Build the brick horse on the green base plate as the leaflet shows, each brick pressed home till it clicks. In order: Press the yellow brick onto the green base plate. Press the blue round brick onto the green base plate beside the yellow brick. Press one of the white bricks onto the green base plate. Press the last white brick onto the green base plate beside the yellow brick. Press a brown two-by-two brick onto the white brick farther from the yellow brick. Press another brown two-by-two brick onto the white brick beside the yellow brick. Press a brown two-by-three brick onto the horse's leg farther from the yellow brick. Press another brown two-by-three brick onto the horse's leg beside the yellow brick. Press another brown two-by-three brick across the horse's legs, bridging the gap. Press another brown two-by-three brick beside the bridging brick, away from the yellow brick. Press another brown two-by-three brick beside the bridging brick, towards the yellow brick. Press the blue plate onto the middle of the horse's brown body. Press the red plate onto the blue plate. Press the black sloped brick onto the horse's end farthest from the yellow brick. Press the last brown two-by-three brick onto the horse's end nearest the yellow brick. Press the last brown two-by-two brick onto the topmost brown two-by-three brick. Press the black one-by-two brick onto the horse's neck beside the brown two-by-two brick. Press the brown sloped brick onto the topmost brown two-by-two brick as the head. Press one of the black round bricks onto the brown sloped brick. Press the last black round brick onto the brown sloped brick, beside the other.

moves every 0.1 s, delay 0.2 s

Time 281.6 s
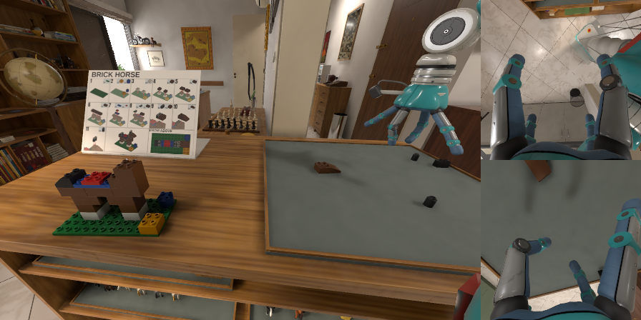C527 R607540352500600499597501524044t500472623i597500608m500529623r404500608e626443296 L401447226501600500581500559126t500573623i573500623m500427623r427500623e386428165 E465528

R555502513501511499500
R555502512500511499500
R555504513500510500500
R551507512500509500500
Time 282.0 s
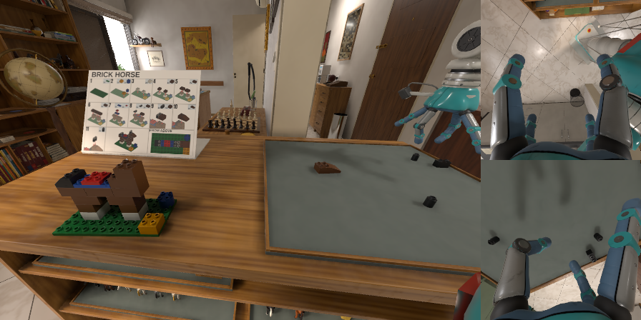C527 R631541357500600500600500507044t500472623i597500608m500529623r404500608e626446298 L401447226501600500581499559126t500573623i573500623m500427623r427500623e386428165 E465528

R543510510500507500500
R531513507500505500500
R519515504500504499500
R509513502
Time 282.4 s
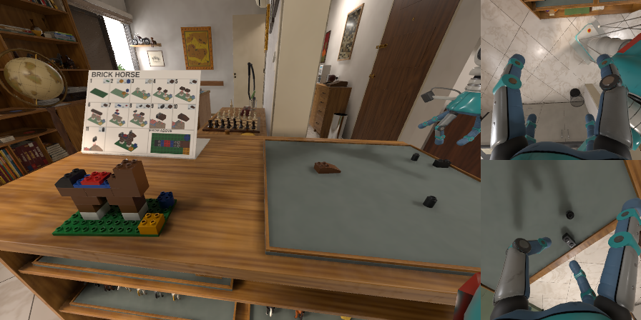C527 R649546362499600500600501496044t500472623i597500608m500529623r404500608e625454305 L401447226501600500581500559126t500573623i573500623m500427623r427500623e386428165 E465528

R503508501
R501503499
hold
hold
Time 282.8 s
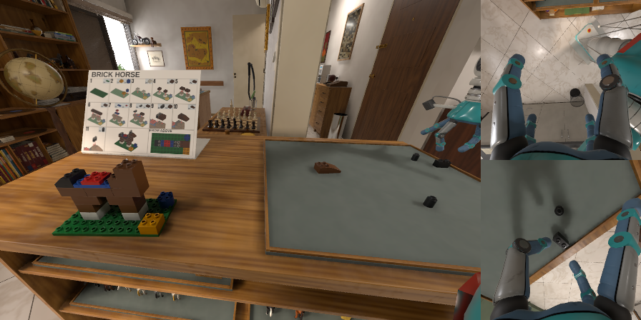C527 R651550362500600500600500494044t500472623i597500608m500529623r404500608e624458307 L401447226501600500581500559126t500573623i573500623m500427623r427500623e386428165 E465528

hold
R500510500500501500500t500501500m500499500
R500520500
R501522500
R501518500
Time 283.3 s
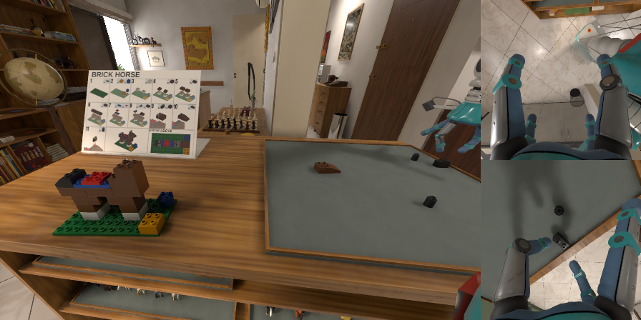C527 R651553362500600500600500493043t500472623i597500608m500528623r404500608e624460309 L401447226501600500581500559126t500573623i573500623m500427623r427500623e386428165 E465528

R500512500
R500507499
hold
R500500500
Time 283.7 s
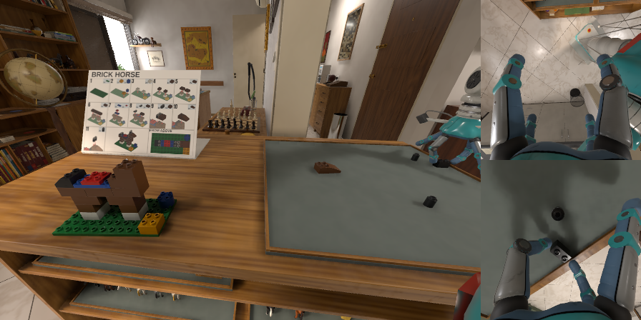C527 R652560362500600500600500493042t500473623i597500608m500528623r404500608e623464311 L401447226501600500581500559126t500573623i573500623m500427623r427500623e386428165 E465528

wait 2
Rt500506500m500495500
hold
Rt500506500
Rt500506500m500494500
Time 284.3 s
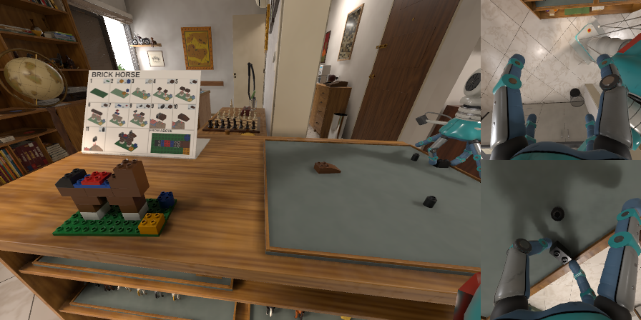C527 R652561362501600500600499493038t500475623i597500608m500526623r404500608e623465311 L401447226501600500581500559126t500573623i573500623m500427623r427500623e386428165 E465528

Rt500505500m500495500
Rt500502500m500497500
Rt500512494i498500501m500482492r502500502
Rt500523486i496500503m500468479r504500504
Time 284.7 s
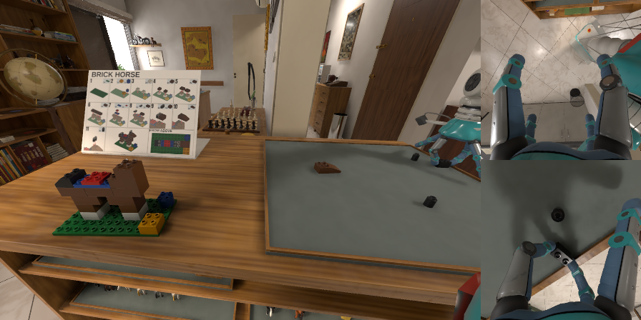C527 R651561362500600500600500493029t500480624i597500608m500522624r404500608e623465311 L401447226501600500581500559126t500573623i573500623m500427623r427500623e386428165 E465528

Rt500530478i495500504m500459466r505500504
Ri495500504r505500504
R500497500t500529479i495500504m500459467r505500504
R500495500i495500504r505500504
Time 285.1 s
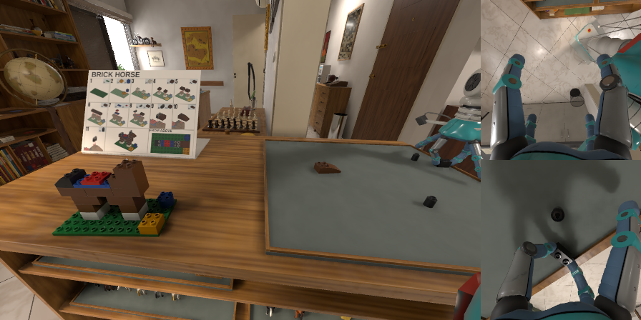C527 R651561362500600500600500493025t500482622i593500611m500521623r408500612e623465311 L401447226501600500581500559126t500573623i573500623m500427623r427500623e386428165 E465528

R500488500t500528480i494500504r506500504
R500479499
R494471497500499500500i494500504r505500503
R483467495500497500500i494500503r506500503
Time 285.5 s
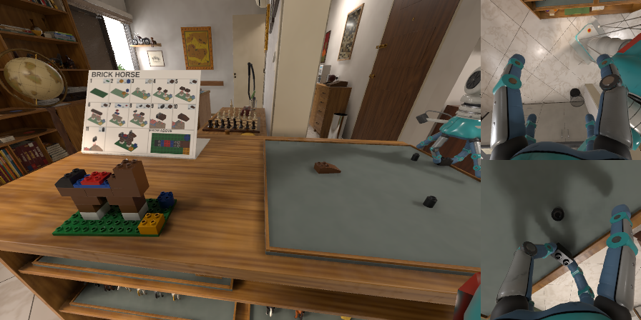C527 R651557363500600500600500493025t500483622i587500616m500521623r414500616e624461309 L401447226501600500581500559126t500573623i573500623m500427623r427500623e386428165 E465528

R470470493500494500500
R458478490500492501500i495500503r506500503
R450487488500491501500i495500503r506500503
R447493487500491500500
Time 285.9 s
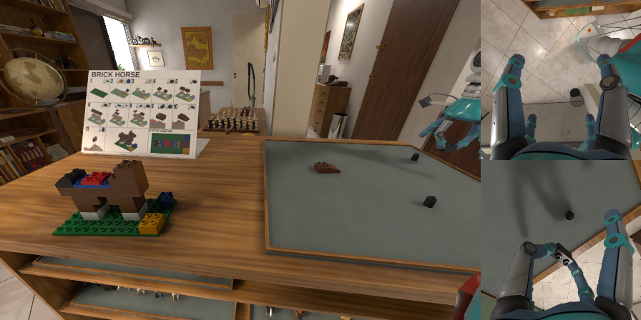C527 R644546361500600500600500498025t500483622i581500619m500521623r419500619e625452304 L401447226501600500581500559126t500573623i573500623m500427623r427500623e386428165 E465528

R446495487500490500500
R446495487500489500500e501496494
R447494487500489500500
R447493487500488501500
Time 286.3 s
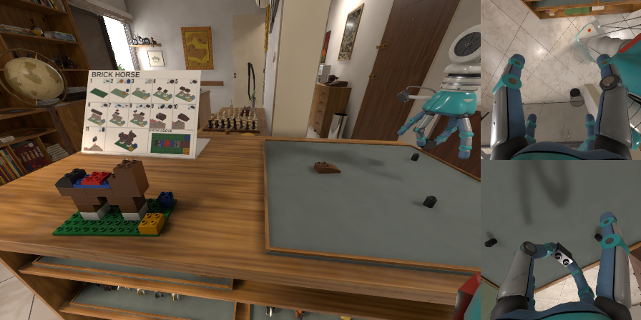C527 R619542355500600500599500514025t500483622i576500622m500521623r424500622e626444297 L401447226501600500581500559126t500573623i573500623m500427623r427500623e386428165 E465528

R447493487499488501500
R446492487499487500500
R447491487500487500500
R448490487500487500500
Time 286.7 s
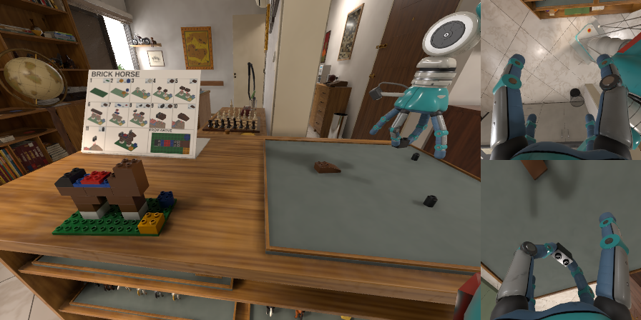C527 R596540349500600500595500532025t500483622i576500622m500521623r425500622e625444298 L401447226501600500581500559126t500573623i573500623m500427623r427500623e386428165 E465528

R447490487500486500500
R447489488500486501500
R448488488499486501500
R448488487499486500500
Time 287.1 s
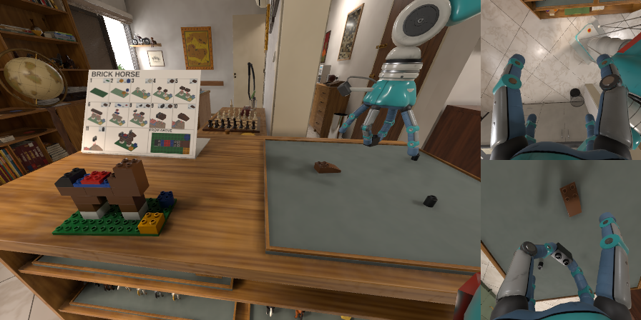C527 R573536344500600500586500550025t500483622i576500622m500521623r425500622e623449305 L401447226501600500581500559126t500573623i573500623m500427623r427500623e386428165 E465528

R448488487500486500500
R448488487500486500500e475518532
R448487487500485500500
R447487488500485501500
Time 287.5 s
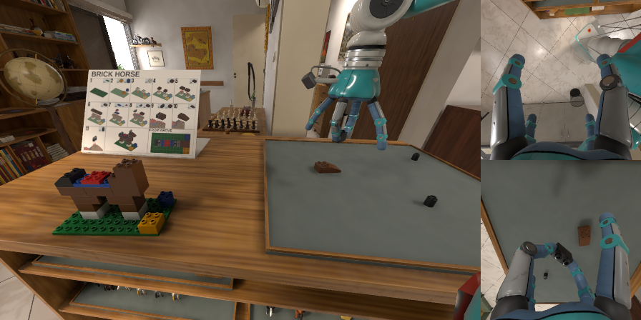C527 R550531339500600500574500567025t500483622i576500622m500521623r425500622e615458318 L401447226501600500581500559126t500573623i573500623m500427623r427500623e386428165 E465528

R448488487500486501500
R448488487500486500500
R448489487500486500500
R447489488500487500500
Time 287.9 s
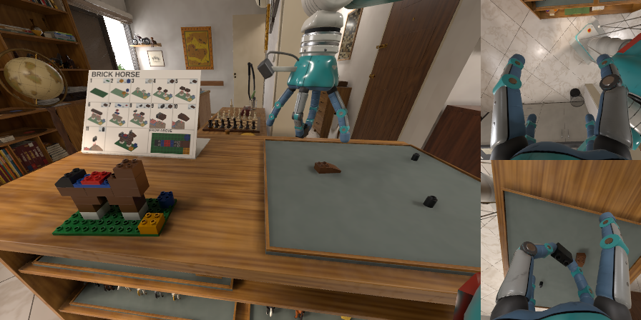C527 R527526333500600500557500582025t500483622i576500622m500521623r425500622e597466331 L401447226501600500581500559126t500573623i573500623m500427623r427500623e386428165 E465528

R447490488500487500500
R448491487500487501500
R448491487500487501500e444502507
R447492487500488500500t500528481i500500499m500459466e443499503
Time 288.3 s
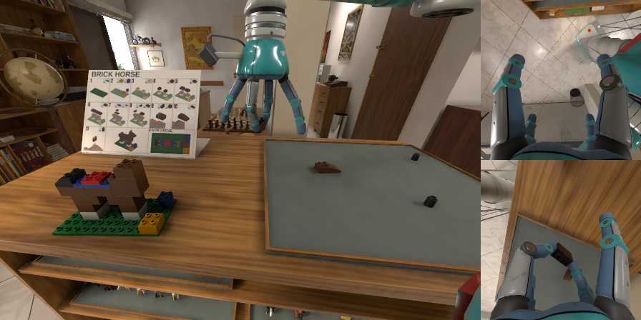C527 R504522328500600500540500592025t500483622i576500622m500521623r425500622e573470339 L401447226501600500581500559126t500573623i573500623m500427623r427500623e386428165 E465528

R447493487501488500500
R447494487501489501500
R447495487500490501500
R448498487500490500500
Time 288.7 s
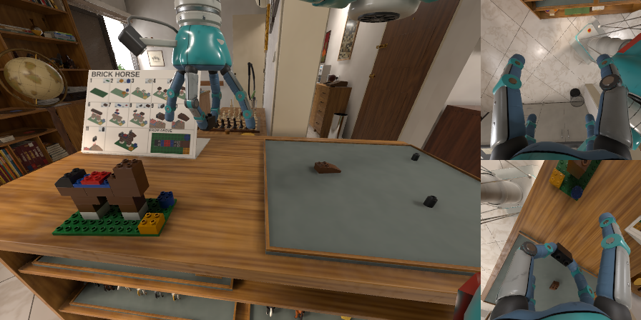C527 R481520322500600500522500598025t500483622i575500622m500521623r425500622e549470338 L401447226501600500581500559126t500573623i573500623m500427623r427500623e386428165 E465528

R449501487500490500500
R451505487500492501500
R458510489500493501500
R469516492501494501500
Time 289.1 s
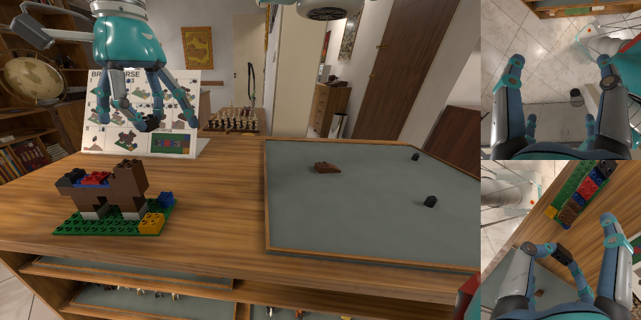C527 R459520317501600499508500600025t500483622i576500621m500521623r425500622e527470331 L401447226501600500581500559126t500573623i573500623m500427623r427500623e386428165 E465528

R481518495501496501500
R492516498
R499511500
R501506500
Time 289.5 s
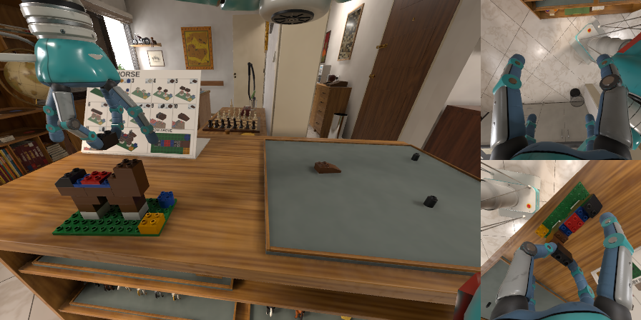C527 R447527314500600500500500600025t500483622i576500621m500521623r425500622e518474326 L401447226501600500581500559126t500573623i573500623m500427623r427500623e386428165 E465528

R501502499
hold
hold
hold
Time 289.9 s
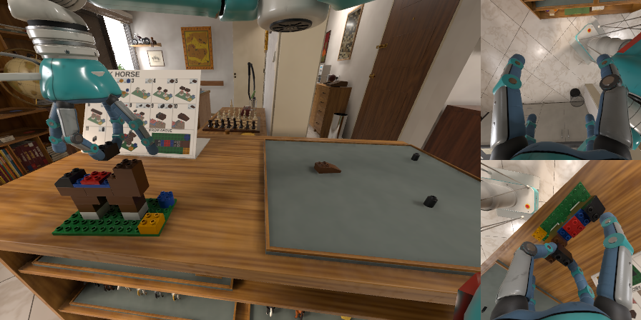C527 R447530314500600500500500600025t500483622i576500621m500521623r425500622e518475326 L401447226501600500581500559126t500573623i573500623m500427623r427500623e386428165 E465528

hold
hold
Rt500527482i512500494r488500493
Ri517500489r483500490
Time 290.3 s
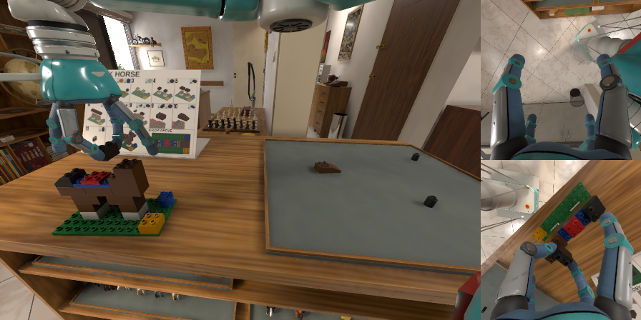C527 R447530314500600500500500600025t500483622i576500621m500521623r425500622e518475326 L401447226501600500581500559126t500573623i573500623m500427623r427500623e386428165 E465528

Ri517500489r483500489
Ri514500489r486500489
Rr491500492
hold
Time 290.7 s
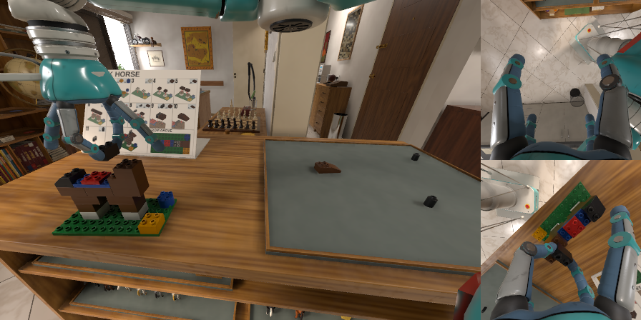C527 R447530314500600500500500600025t500483622i591500612m500521623r409500613e518475326 L401447226501600500581500559126t500573623i573500623m500427623r427500623e386428165 E465528

hold
hold
hold
R500502498500501499500
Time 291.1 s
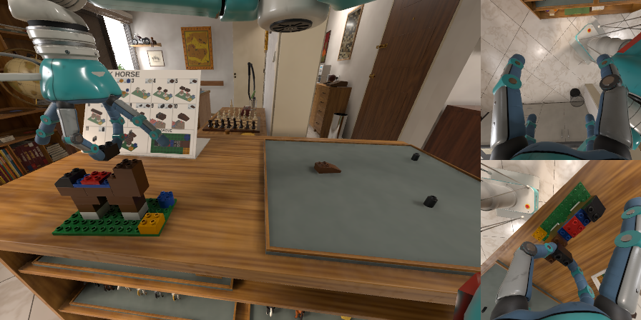C527 R447530314500600500500500600025t500483622i598500607m500521623r402500607e518475326 L401447226501600500581500559126t500573623i573500623m500427623r427500623e386428165 E465528

R500505497
R500509497
R500512499501500499500
R501512500
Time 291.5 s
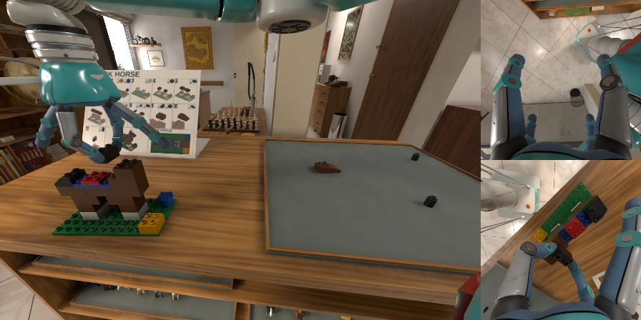C527 R446532314501600500501500600025t500483622i598500606m500521623r402500606e518476325 L401447226501600500581500559126t500573623i573500623m500427623r427500623e386428165 E465528

R501508499500500500500
R502504499
hold
R502500500
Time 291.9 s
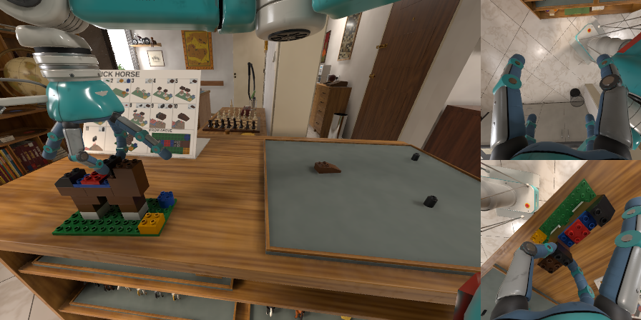C527 R447536313502600501501499600025t500483622i598500606m500521623r402500606e518478325 L401447226501600500581500559126t500573623i573500623m500427623r427500623e386428165 E465528

hold
hold
hold
hold
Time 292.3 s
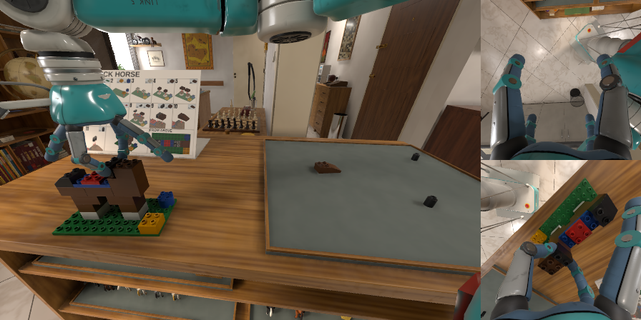C527 R447537314501600501501499600025t500483622i598500606m500521623r402500606e518479325 L401447226501600500581500559126t500573623i573500623m500427623r427500623e386428165 E465528

hold
hold
R501498499
R501497500
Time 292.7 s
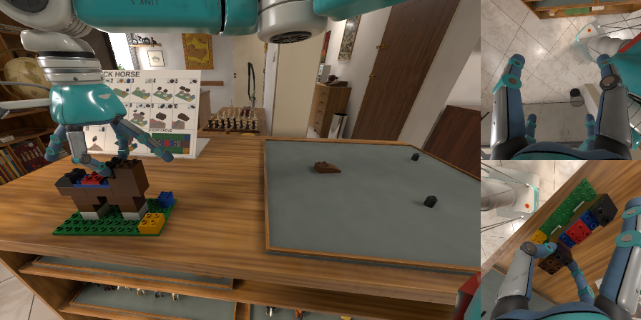C527 R447537314501600501501499600025t500483622i598500606m500521623r402500606e518479325 L401447226501600500581500559126t500573623i573500623m500427623r427500623e386428165 E465528

hold
hold
R500500499
hold
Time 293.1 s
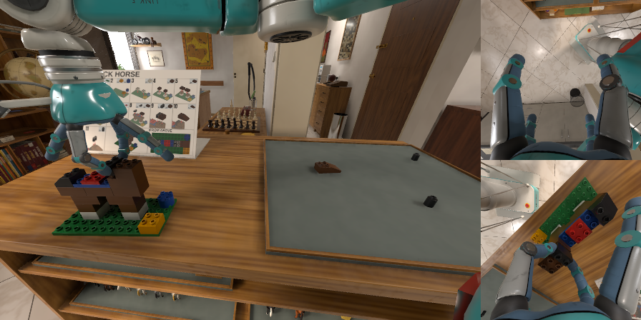C527 R447536314502600501501499600025t500483622i598500606m500521623r402500606e518478325 L401447226501600500581500559126t500573623i573500623m500427623r427500623e386428165 E465528

R501502499
R501502499
R501504499
R500507499
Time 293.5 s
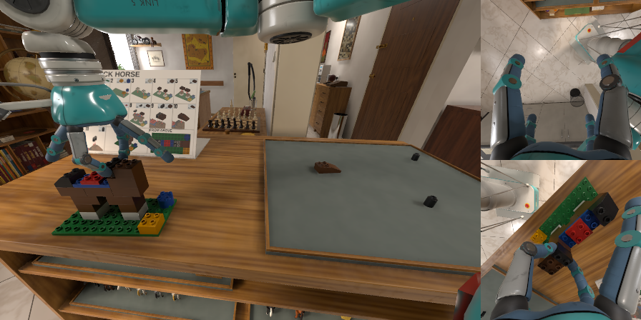C527 R447537314501600501501499600025t500483622i598500606m500521623r402500606e518479325 L401447226501600500581500559126t500573623i573500623m500427623r427500623e386428165 E465528

R500508499
R501508499
hold
hold
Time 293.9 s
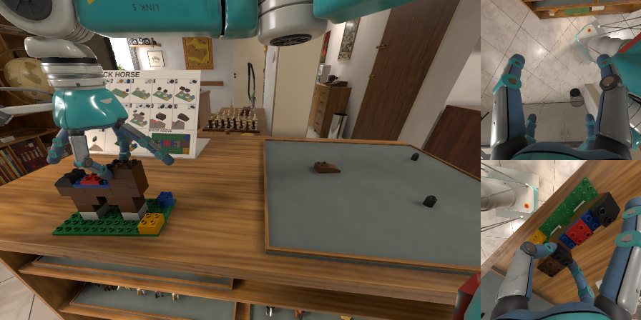C527 R447538314501600501501499600024t500483622i598500606m500521622r402500606e518479325 L401447226501600500581500559126t500573623i573500623m500427623r427500623e386428165 E465528

R501503499
R501499499
hold
hold
hold
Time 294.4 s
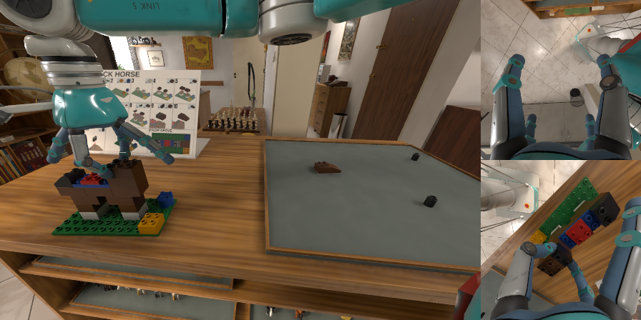C527 R447538314501600501501499600024t500483622i598500606m500520622r402500606e518479325 L401447226501600500581500559126t500573623i573500623m500427623r427500623e386428165 E465528

R500500499t500515493m500476487
Rt500499500m500499500
Rt500499500m500501500
Rt500498500m500502500
Rt500497500m500503500
Rt500493500i500500501m500506500r500500501
Rt500492500i499500501m500506500r501500501
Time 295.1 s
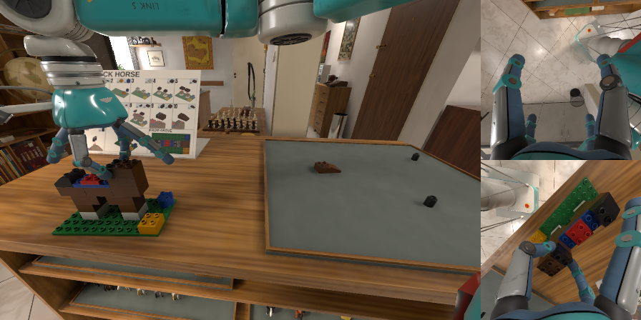C527 R447538314501600501501499600030t500480623i598500606m500523623r402500606e518479325 L401447226501600500581500559126t500573623i573500623m500427623r427500623e386428165 E465528

Rt500494500m500504500
Ri498500502m500501500r502500502
Ri499500501r501500501
R501496499
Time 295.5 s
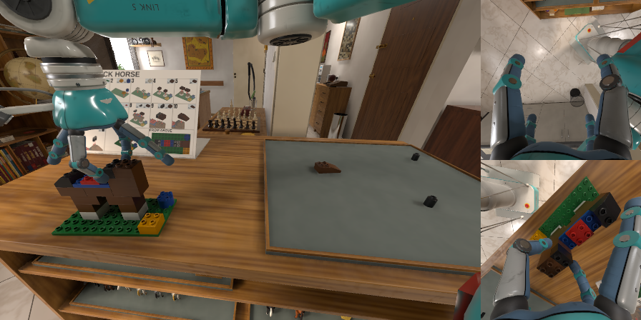C527 R447538314501600501501499600043t500472623i597500608m500529623r403500608e518479325 L401447226501600500581500559126t500573623i573500623m500427623r427500623e386428165 E465528

R501491499
R501484500
R502476500
R512472504
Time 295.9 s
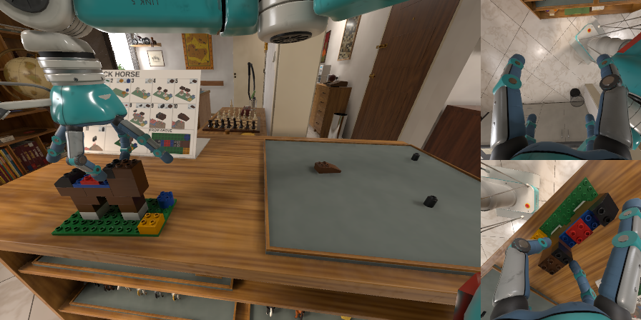C527 R447535314501600501501499600043t500472623i596500608m500528623r404500608e518478325 L401447226501600500581500559126t500573623i573500623m500427623r427500623e386428165 E465528

R529473510
R543480515500499501500
R549488517
R550496518500499500500
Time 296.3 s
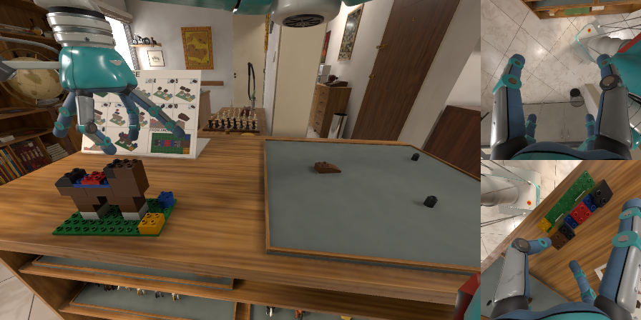C527 R458525318500600501501499600043t500472623i596500608m500528623r404500608e529472332 L401447226501600500581499559126t500573623i573500623m500427623r427500623e386428165 E465528

R549501518
R549505518499499500500
R549509517499499500500
R549511517500499500500
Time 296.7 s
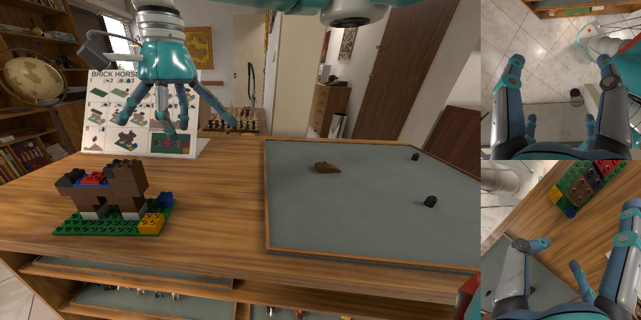C527 R479525326500600500499500600043t500472623i596500608m500528623r404500608e551472339 L401447226501600500581499559126t500573623i573500623m500427623r427500623e386428165 E465528

R548512517500498500500
R547513517
R547514518500499499500
R548514518500499499500
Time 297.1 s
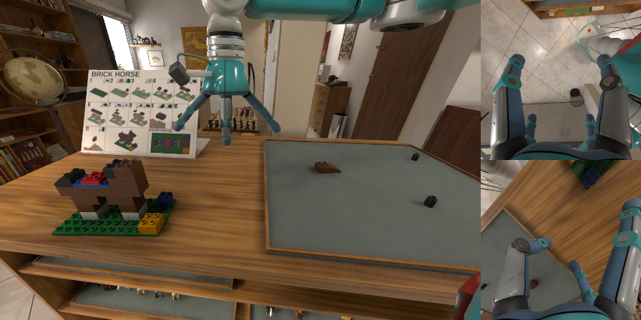C527 R500531333499600500497500600043t500472623i596500608m500528623r404500608e573473339 L401447226501600500581499559126t500573623i573500623m500427623r427500623e386428165 E465528

R548514517500499500500
R548513517500499500500
R548511517500498500500
R549508518
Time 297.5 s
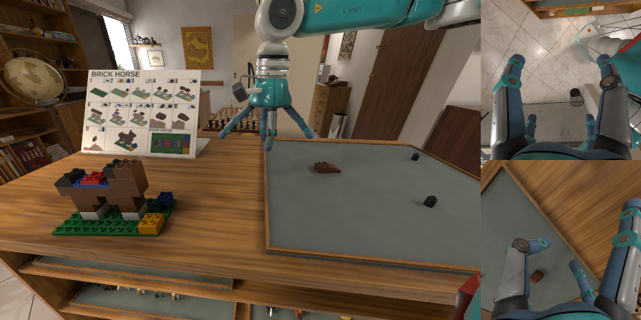C527 R520537341500600500496500600043t500472623i596500608m500528623r404500608e592472334 L401447226501600500581499559126t500573623i573500623m500427623r427500623e386428165 E465528

R549506518501499499500
R549505518
R549505518500499500500
R545507517
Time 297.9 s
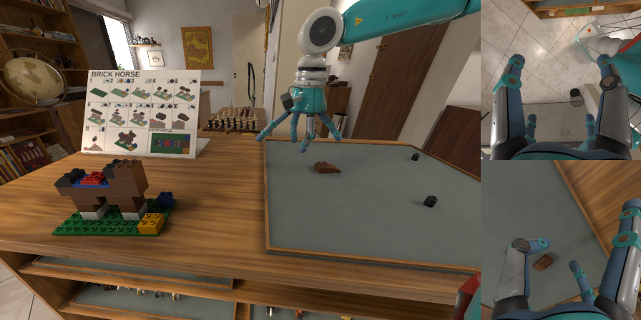C527 R542541349500600500494500600043t500472623i596500608m500528623r404500608e607467325 L401447226501600500581500559126t500573623i573500623m500427623r427500623e386428165 E465528

R538510514
R528513510
R516515506
R507513502
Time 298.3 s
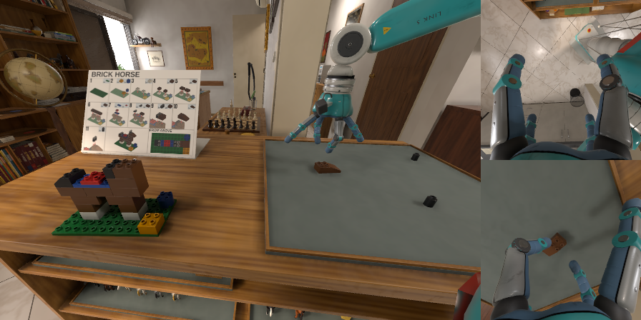C527 R558546355500600500493500600043t500472623i596500608m500528623r404500608e615464319 L401447226501600500581500559126t500573623i573500623m500427623r427500623e386428165 E465528

R502507500
R501502500
hold
R500499499500499500500
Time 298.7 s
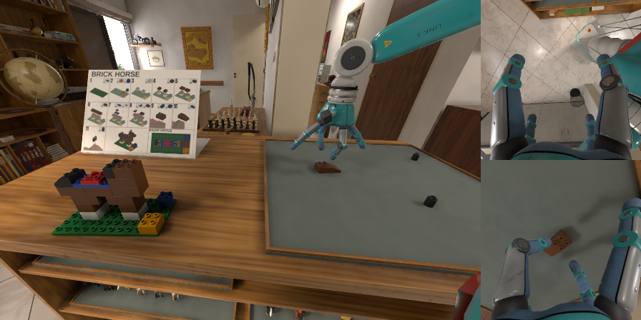C527 R560550356500600500493500600043t500472623i596500608m500528623r404500608e615465319 L401447226501600500581500559126t500573623i573500623m500427623r427500623e386428165 E465528

hold
hold
R499510500t500501500
R499520500
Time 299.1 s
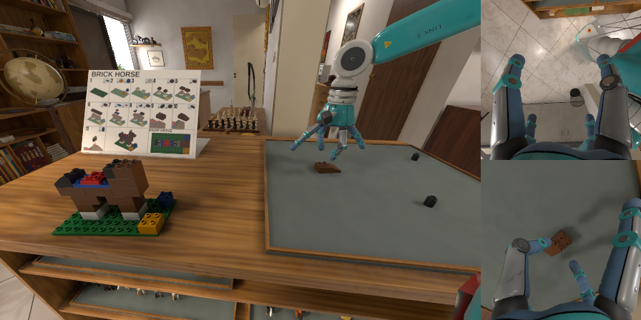C527 R560550356500600499492500600043t500472623i596500608m500528623r404500608e615465319 L401447226501600500581500559126t500573623i573500623m500427623r427500623e386428165 E465528

R500522500e494508506
R501518500e495508505
R500512499e497507503
R501508499
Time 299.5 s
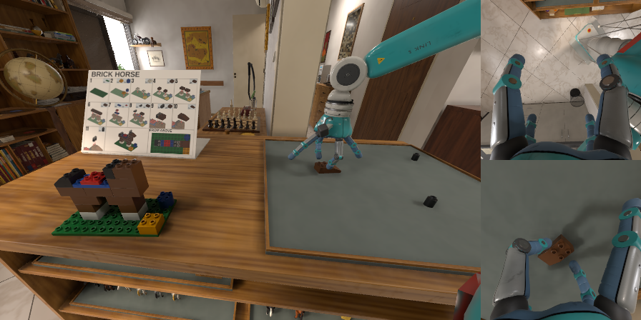C527 R560559356500600499492500600042t500473623i596500608m500528623r404500608e613469322 L401448226501600500581500559126t500573623i573500623m500427623r427500623e386428165 E465528

hold
R500500500
hold
hold
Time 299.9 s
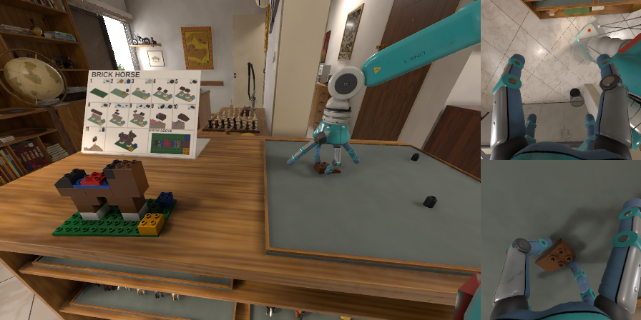C527 R560561356500600500492500600042t500473623i596500608m500528623r404500608e612470322 L401448226501600500581500559126t500573623i573500623m500427623r427500623e386428165 E465528

Rt500504500m500496500
Rm500495500
Rt500504500m500495500
Rt500504500m500495500
Rt500504500m500495500
Rt500504500m500495500
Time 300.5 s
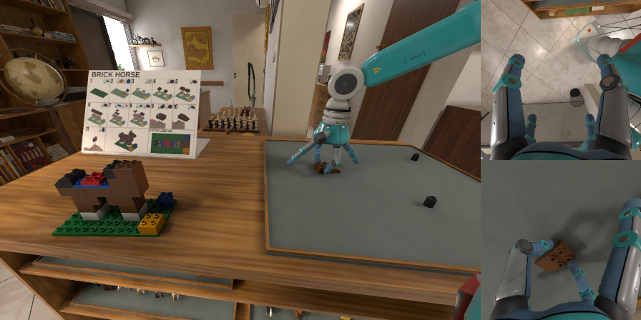C527 R560561356500600500492500600034t500477623i596500608m500524623r404500608e612471322 L401448226501600500581500559126t500573623i573500623m500427623r427500623e386428165 E465528

Rt500501500m500497500
Rt500511495i498500502m500483492r502500502
Rt500522487i495500504m500468479r505500504
Rt500530479i495500504m500460467r505500504
